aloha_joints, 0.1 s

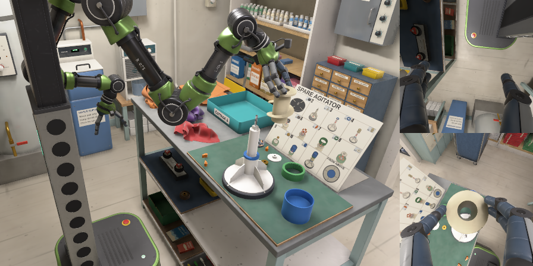R joints 36 25 126 18 -104 113, 509 -553 1280, 22 -59 -78, -89 -45 9, 71, tips 0 -45 146, 12 40 147, -12 46 147. L joints 0 -39 116 0 -111 0, 153 220 844, 10 0 -99, -99 0 -10, 126, tips 0 75 145, 12 -74 147, -12 -74 147. Torso joints 759. Base. Camera -195 -1216 1645, 45 74 -50, 86 -50 3
[-0.004, -0.679, 2.027, 0.002, -1.943, 0.004, 1.00, 0.000, 0.075, 0.145, 0.012, -0.074, 0.147, -0.012, -0.074, 0.147, 0.632, 0.443, 2.199, 0.321, -1.819, 1.972, 0.56, 0.000, -0.045, 0.146, 0.012, 0.040, 0.147, -0.012, 0.046, 0.147, 0.759, 0.000, 0.000, 0.000]

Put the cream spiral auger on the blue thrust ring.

[-0.003, -0.680, 2.027, 0.002, -1.942, 0.003, 1.00, 0.000, 0.075, 0.145, 0.012, -0.074, 0.147, -0.012, -0.074, 0.147, 0.495, 0.353, 2.365, 0.123, -1.850, 2.102, 0.44, 0.000, -0.039, 0.146, 0.012, 0.040, 0.147, -0.012, 0.039, 0.147, 0.759, 0.000, 0.000, 0.000]
